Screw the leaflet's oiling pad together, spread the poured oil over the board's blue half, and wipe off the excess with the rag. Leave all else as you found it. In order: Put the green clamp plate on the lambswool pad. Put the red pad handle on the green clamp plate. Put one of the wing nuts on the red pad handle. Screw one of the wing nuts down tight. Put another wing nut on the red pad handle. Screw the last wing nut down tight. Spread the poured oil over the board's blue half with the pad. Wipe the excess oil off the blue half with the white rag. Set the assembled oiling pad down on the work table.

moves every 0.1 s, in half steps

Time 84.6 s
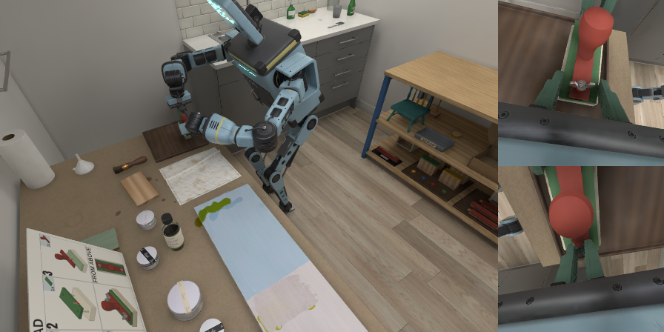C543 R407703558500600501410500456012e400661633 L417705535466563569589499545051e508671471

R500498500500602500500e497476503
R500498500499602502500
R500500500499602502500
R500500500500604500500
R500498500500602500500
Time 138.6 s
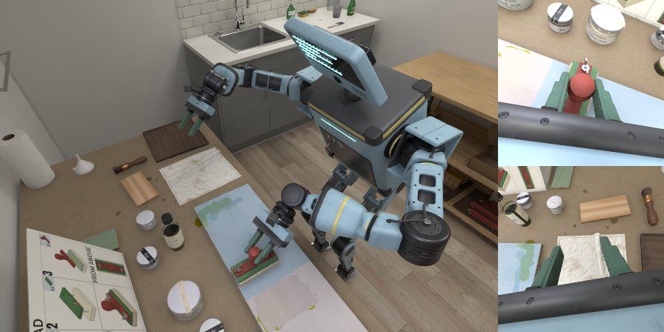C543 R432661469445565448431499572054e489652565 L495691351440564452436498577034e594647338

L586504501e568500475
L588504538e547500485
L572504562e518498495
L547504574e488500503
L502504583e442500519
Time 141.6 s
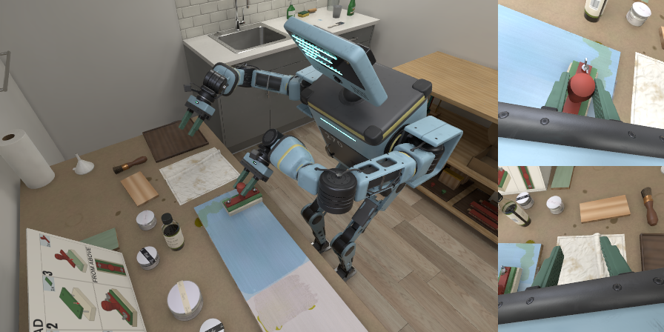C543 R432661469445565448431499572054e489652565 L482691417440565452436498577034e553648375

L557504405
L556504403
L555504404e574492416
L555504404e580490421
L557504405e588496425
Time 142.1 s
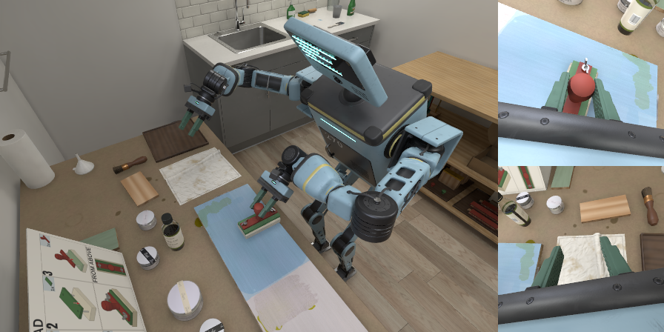C543 R432662469445565448431499572054e489652565 L497691393440564452436498577034e571646352

L558504403e593500432
L555504404e599502437
L555504404e605502444
L553504404e607500454
L542504405e602502463
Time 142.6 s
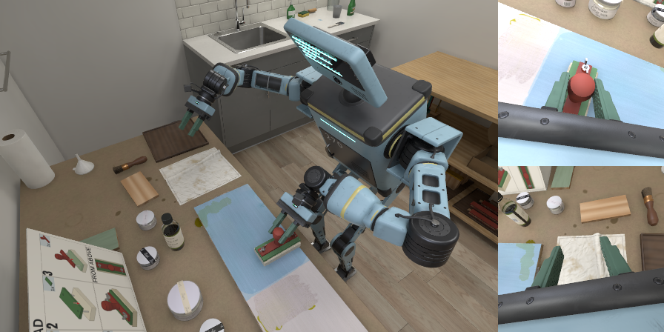C543 R432661469445565448431499572054e488652565 L513691366440564452436498577034e598646337

L493504417e553500483
L443504430e497502501
L415504441e466504510
L411504455e452502517
L421502502e438502523
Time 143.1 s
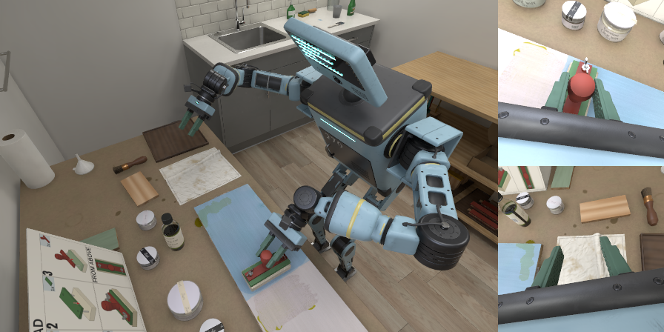C543 R432661469445565448431499572054e488652565 L499691348441565452436498576034e598647337

L433502552e421498535
L440502582e415500543
L445504591e419500548
L449504593e421502553
L447504592e422502560
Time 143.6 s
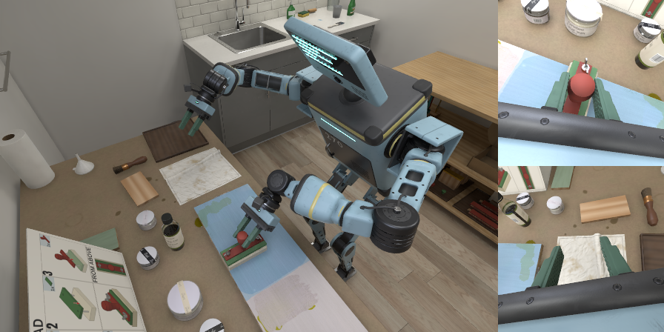C543 R432661469445565448431499572054e488652565 L483691368441565452436498576034e576646348

L447504592e428508563
L447504592e432508567
L447504592e436504573
L447502592e439502580
L448502590e445506582
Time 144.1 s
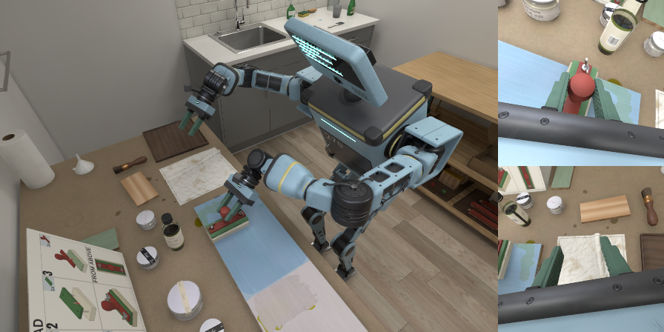C543 R433661468445565448431499572054e488652565 L470691390441565452435498576034e557647368

L453502579e454508578
L472502549e475504548
hold
hold
L501502498
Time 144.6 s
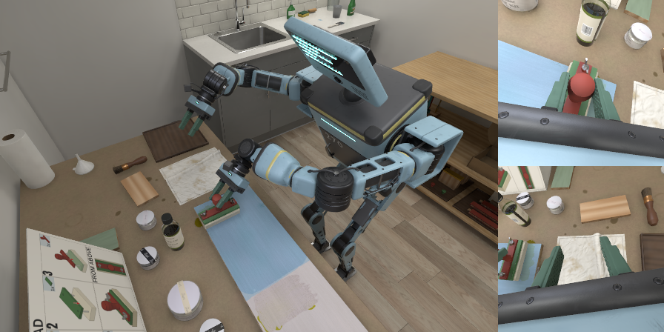C543 R432661469445565448431499572054e489652565 L462692404441565452436498576034e551648379

L497502501
L491502514
L484502523
L488502521
hold
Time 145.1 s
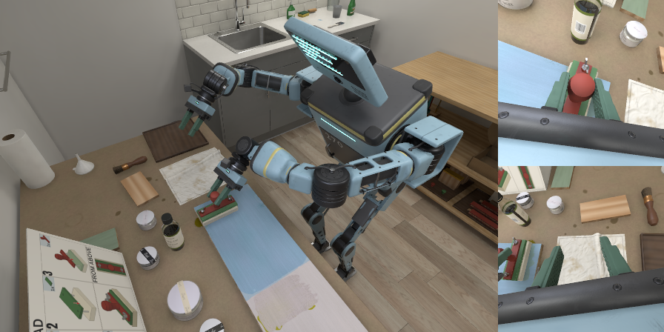C543 R433661469445565448431499572054e489652565 L460692407441565452436498576034e549648383

hold
hold
R502520505500504500500 L499478497
R505544513500506500500 L503452495
R507564521501510498500 L518428477500502500500
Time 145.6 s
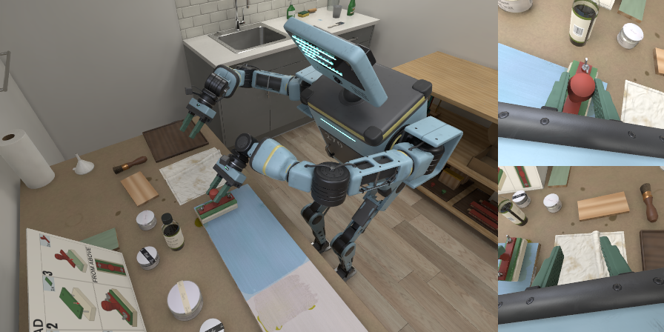C543 R433666470443565449433499574054e490653567 L460687408441566453436498577034e549646383

R508578526501512498500 L534426461500506500500
R509588527501512498500 L548434443500510500500
R508590529501514498500 L557446432500512500500
R509584527501514498500 L562458426500514500500e570474410
R508576524501512498500 L564464422500514500500e578480413
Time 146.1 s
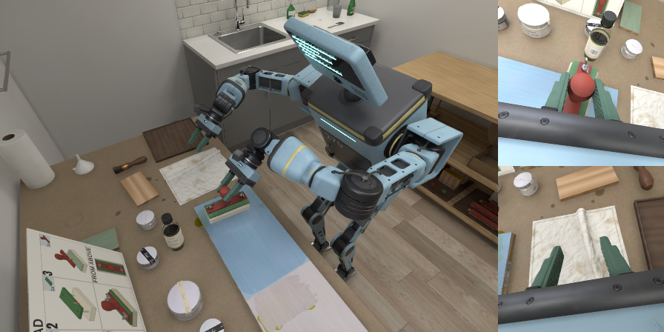C543 R435687477439566456441500581054e495659574 L471672395437565458443497582034e563637362

R507556519501508498500 L567476421498514499500e588492414
R503536512502506501500 L569486422500514500500e594498421
R502518505 L569496422501514498500
R502506501 L570498420501514498500
L570500420500516500500
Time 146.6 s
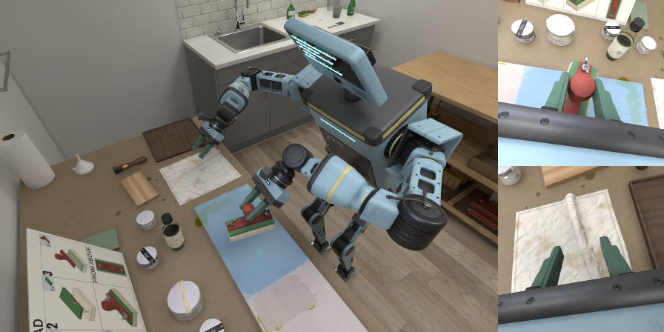C543 R436698480437566460446499584054e496660575 L492667371432566468456498590034e589638341

L569502422500516500500
L569500422500514500500e611514463
L567498421500514500500e613512472
L567498421499514497500e612512481
L569496422499514497500e605516490
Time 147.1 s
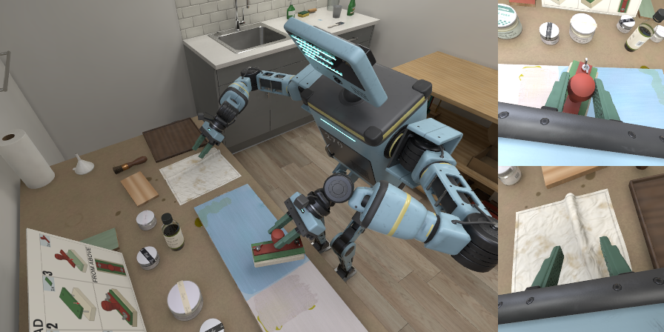C543 R436698480437566460446499584054e496660575 L509667351428565477468498595034e620642332

L565496425500514500500e597516498
L560496431500514500500e585514503
L546494447500510500500e562508505
L530498466500506500500e536506504
L515500483e517502502
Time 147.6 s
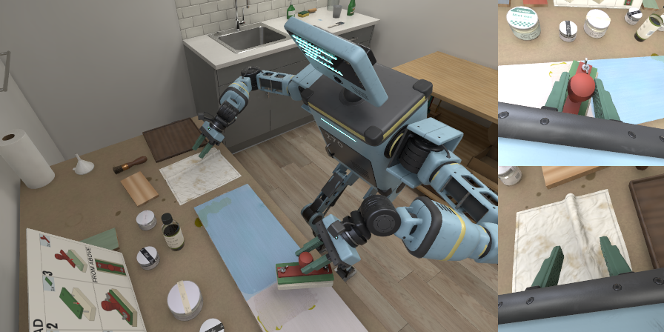C543 R436698480437566460446499584054e496660575 L524666334425565486479498598034e641646333

Le504500500
hold
hold
hold
R489518495
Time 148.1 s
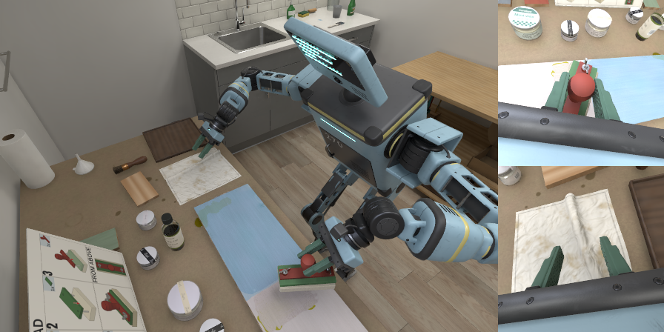C543 R436698480437566460446499584054e496660575 L526666332425565486480498598034e641646333

R479538488499500497500
R477552484
R477556487
R486548493e493512488
R496534498
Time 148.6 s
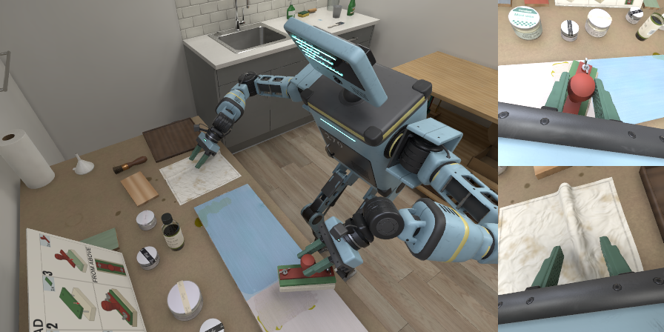C543 R431711477438567460446500584054e493665570 L525666332425565486480498598034e641646333

R500516500
hold
hold
R500500500500500500460
R500500500500500500460
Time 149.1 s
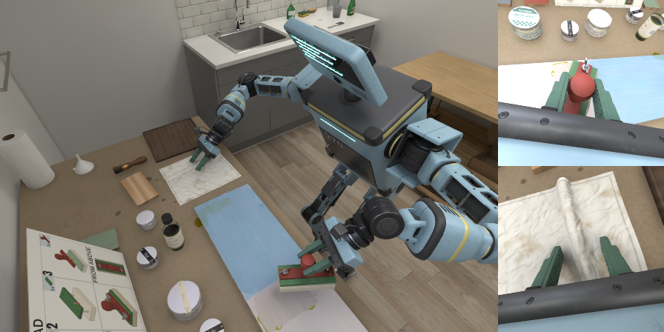C543 R431713477438567460446500584054e493665570 L526666332425565486480498598034e641646333

R500500500500500500460
R500500500500500500460
hold
hold
hold
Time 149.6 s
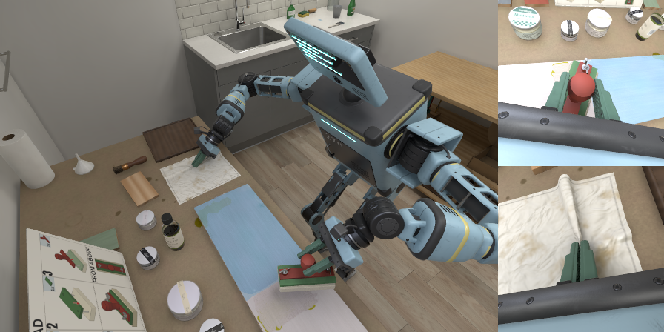C543 R431713477438567460446500584002e493666570 L526666332425565486480498598034e641646333

hold
R499496502
R500476500
R502452501
R502428501
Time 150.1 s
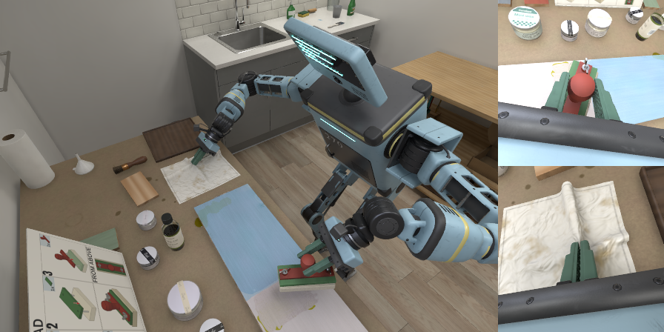C543 R431707477438567460446500584002e493664571 L526666332425565486480498598034e641646333

R500410500
R501402498
R504400497
R511402490500498500500e491470491
R521408479500496500500
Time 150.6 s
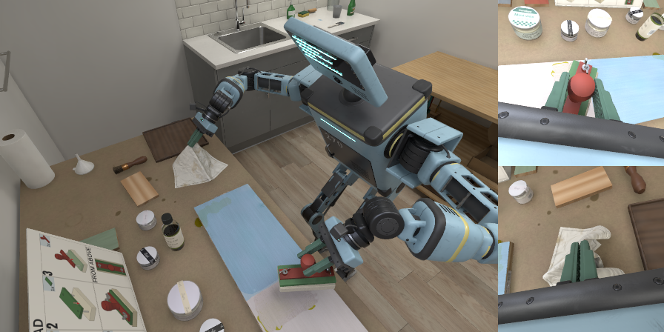C543 R432681476438567459445500584002e492657570 L526666332425565486480498598034e641646333

R538422463501492498500
R554440448501490498500
R564462436503488499500
R570484429503486499500e472492451
R573496427501486498500e474494452
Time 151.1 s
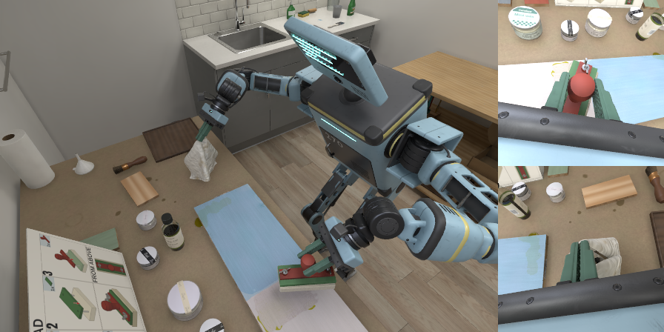C543 R447667461443568455437499578002e485653559 L526666332425565486480498598034e641646333

R575500427501486498500
R572502428501486498500
R572504428501484498500
R575504427501484498500
R574504429502486496500e482492427
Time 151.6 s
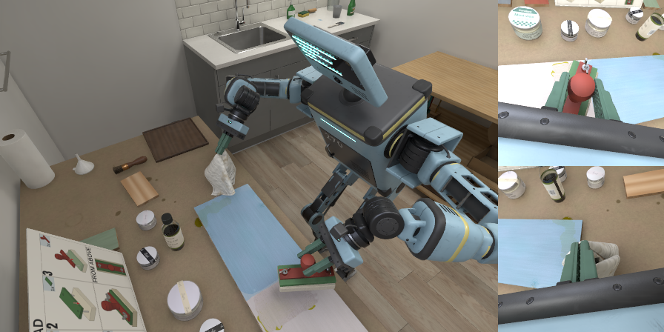C543 R467668441450570448427499569002e479654542 L526666332425565486480498598034e641646333

R569502431502486496500
R564502437501488498500
R549502453501490498500
R532502471
R515502487500496500500
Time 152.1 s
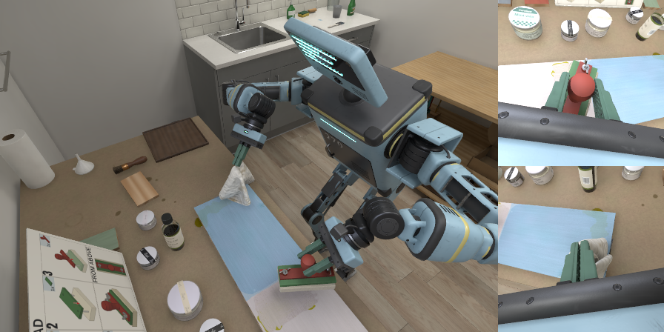C543 R482668427457571445421500562002e476652525 L526666332425565486480498598034e641646333

hold
hold
hold
hold
hold
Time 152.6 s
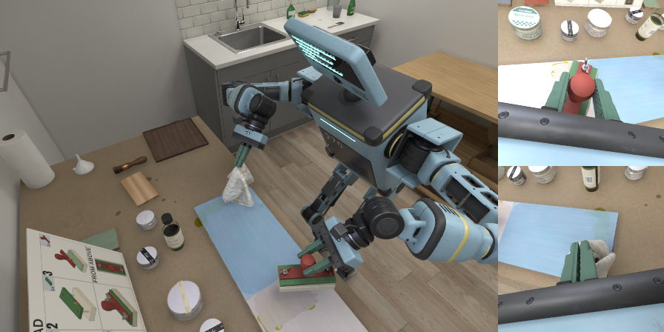C543 R483668426457571444420500561002e476653525 L526666332425565486480498598034e641646333

hold
R502522510500502500500
R504548520
R508574530501502498500e504534538
R509590537503502499500
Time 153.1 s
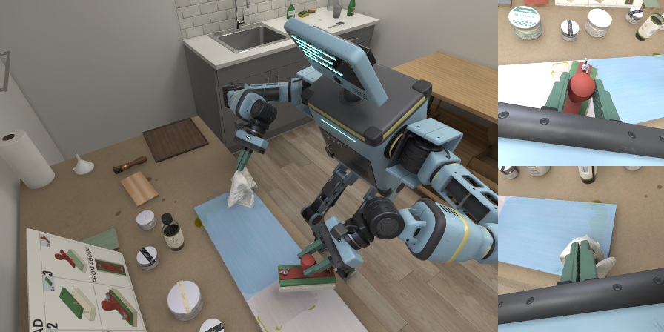C543 R483675429457571444421500561002e477657529 L526666332425565486480498598034e641646333

R510600540503502499500
R510600538504502497500
R509592533
R507580521e514536527 L500498500
R513558495e506528496
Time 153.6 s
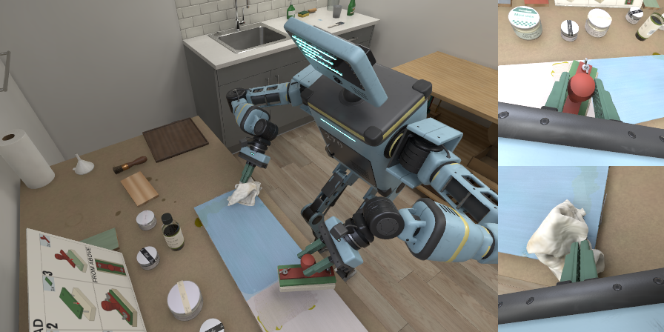C543 R486703439457573447422500563002e481670540 L526666332425565486480498598034e641646333

R523538467500498500500e499526462
R538518434497494501500e494522426
R552508412497490501500
R559508402497488501500
R559508400497490501500
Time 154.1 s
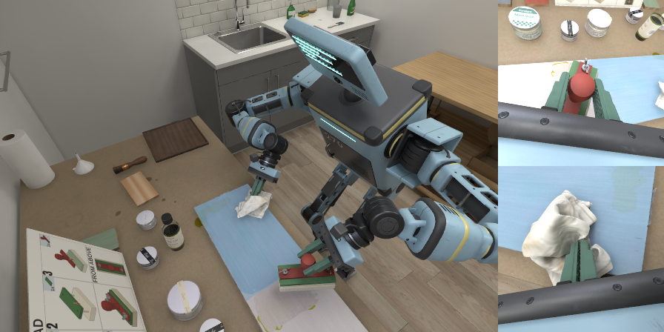C543 R495707424459571443419500559002e480676520 L526666333425565486480498598034e641646333

R559508400497490501500e516514392
R561508401497488501500e523508398
R561508401497488501500e530508401
R559508400497488501500e535508404
R559508402497488501500e540504408
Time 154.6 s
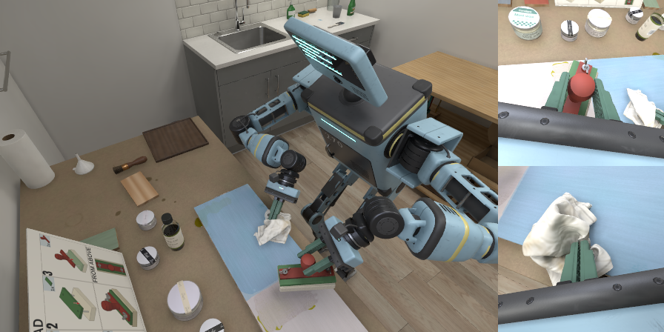C543 R511707398463568437414500551002e487679492 L526666333425565486480498598034e641646333

R559508400497488501500e544502413
R559508400497488501500e552500416
R557508401497490501500e553498421
R540508404497492501500
R515508414497494501500
